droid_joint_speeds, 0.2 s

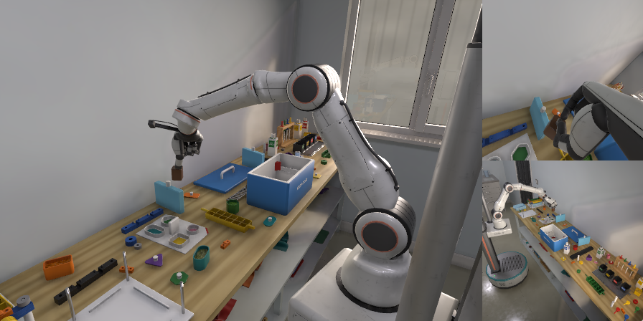R joints -10 28 83 -56 48 67, 810 53 238, 18 4 -98, 76 -63 11, 0, tips 25 52 155, 26 79 157, 10 64 89, -15 61 79, -32 59 72. Torso joints 568. Base. Camera -113 658 666, 65 -67 -35, -71 -70 2

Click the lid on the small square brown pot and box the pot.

[0.36, -0.22, 0.35, -0.13, -0.16, 0.27, 1.00, 0.000, 0.000, 0.000, 0.000, 0.000, 0.000, 0.000, 0.000, 0.000, 0.000, 0.000, 0.000, 0.000, 0.000, 0.000, 0.000, 0.000, 0.000, 0.00]
